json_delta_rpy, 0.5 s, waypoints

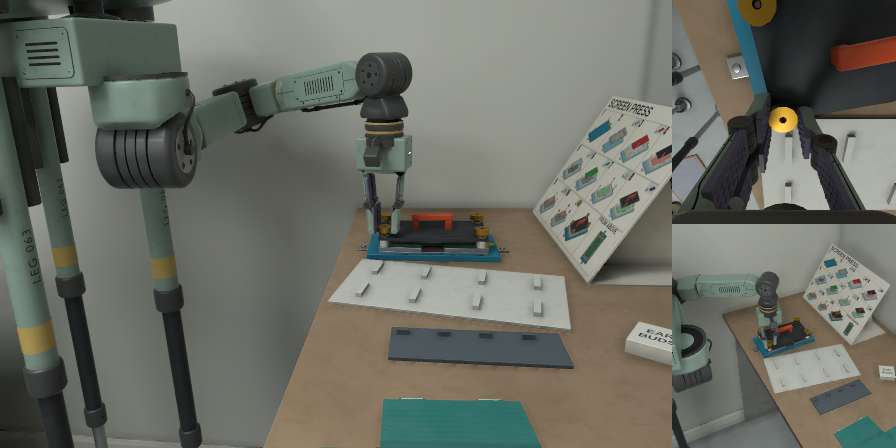R 506 239 66, 0 0 -100, 100 3 0, 23. Base. Camera 762 -627 339, -36 89 -29, 93 36 -4

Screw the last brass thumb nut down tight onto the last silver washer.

{"arm": {"position": {"x": 0.0, "y": -0.1, "z": 0.0}, "rotation": {"roll": 0.1, "pitch": -0.5, "yaw": -32.6}, "grip": 0.12}}
